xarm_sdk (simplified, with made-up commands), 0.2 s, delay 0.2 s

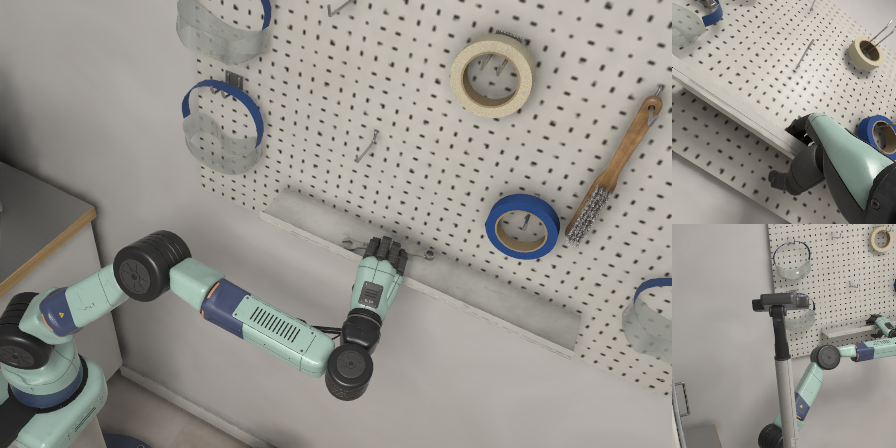R 342 -579 1243, 89 14 -42, 42 8 91, 47, tips 15 17 124, 21 78 125, 4 79 126, -13 78 121, -27 80 109. Camera -394 -735 2064, 67 22 -71, 43 -89 13
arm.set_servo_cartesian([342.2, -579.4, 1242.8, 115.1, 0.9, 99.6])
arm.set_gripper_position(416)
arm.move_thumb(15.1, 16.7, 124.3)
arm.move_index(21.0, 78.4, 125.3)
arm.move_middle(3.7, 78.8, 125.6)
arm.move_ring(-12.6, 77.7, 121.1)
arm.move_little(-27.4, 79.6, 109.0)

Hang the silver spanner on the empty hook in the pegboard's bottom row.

arm.set_servo_cartesian([338.0, -541.1, 1238.1, 115.9, 0.5, 95.7])
arm.set_gripper_position(274)
arm.move_thumb(15.3, 16.6, 124.3)
arm.move_index(21.5, 69.9, 124.7)
arm.move_middle(4.7, 70.8, 123.6)
arm.move_ring(-12.6, 76.7, 122.0)
